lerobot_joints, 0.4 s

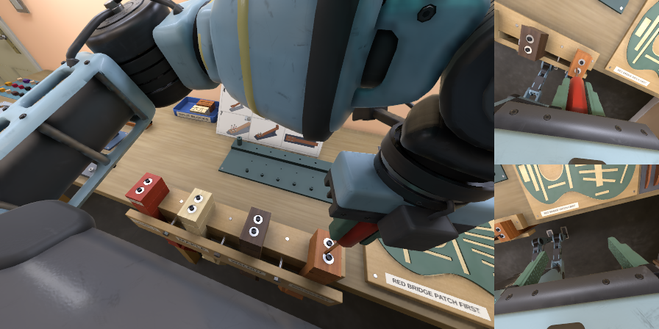R joints 39 114 23 126 131 -102 43, 291 -365 302, 0 0 -100, 0 -100 0, 110. L joints 132 1 -78 105 108 -98 -62, 321 -70 212, 0 1 -100, 19 -98 -1, 26. Torso joints 405. Base. Head 20 48. Camera 188 27 448, 63 23 -74, 34 -94 0
{"right_j1.pos": 39.3, "right_j2.pos": 114.1, "right_j3.pos": 23.3, "right_j4.pos": 126.0, "right_j5.pos": 131.4, "right_j6.pos": -102.1, "right_j7.pos": 43.0, "right_grip.pos": 100, "left_j1.pos": 132.4, "left_j2.pos": 0.7, "left_j3.pos": -77.9, "left_j4.pos": 105.1, "left_j5.pos": 108.2, "left_j6.pos": -97.7, "left_j7.pos": -61.8, "left_grip.pos": 24, "t1.pos": 404.9, "forward.pos": 0.0, "left.pos": 0.0, "turn_left.pos": 0.0, "pan.pos": 20.0, "tilt.pos": 48.1}

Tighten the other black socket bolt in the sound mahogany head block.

{"right_j1.pos": 39.6, "right_j2.pos": 114.4, "right_j3.pos": 23.6, "right_j4.pos": 125.6, "right_j5.pos": 131.7, "right_j6.pos": -102.4, "right_j7.pos": 42.9, "right_grip.pos": 100, "left_j1.pos": 128.6, "left_j2.pos": -0.2, "left_j3.pos": -74.1, "left_j4.pos": 105.0, "left_j5.pos": 105.8, "left_j6.pos": -102.6, "left_j7.pos": -105.7, "left_grip.pos": 0, "t1.pos": 402.2, "forward.pos": 0.0, "left.pos": -0.2, "turn_left.pos": 0.0, "pan.pos": 20.0, "tilt.pos": 48.1}
